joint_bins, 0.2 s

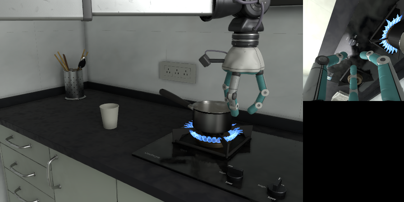R joints -39 227 227 0 -90 -35, 745 564 196, 0 0 -100, 28 96 0, 38, tips 0 -27 147, 23 14 146, -23 14 147. Torso joints 813. Camera 789 -128 400, -36 89 -27, 93 37 -1

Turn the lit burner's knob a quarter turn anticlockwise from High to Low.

128 128 128 128 128 128 68 128 128 128 128 128 128 128 128 128 112
